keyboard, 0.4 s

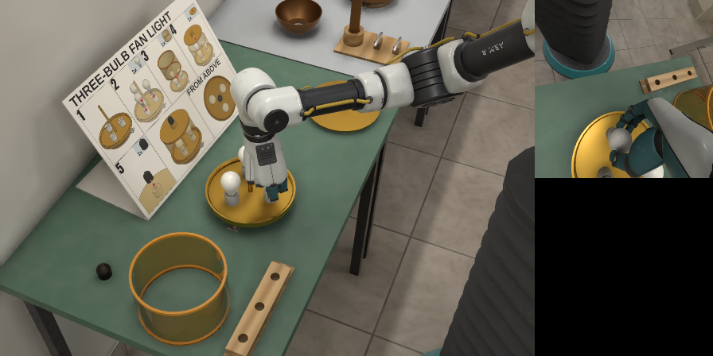R -2 1013 907, -6 88 47, 24 47 -85, 32, tips 16 23 124, 25 70 126, 6 71 125, -10 41 57, -21 41 53. Base. Camera 1115, -1 75 66, 100 1 0

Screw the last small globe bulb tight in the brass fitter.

> a3 e33 x15 thumb 0 1 0 ring -1 1 0 little 0 1 -2
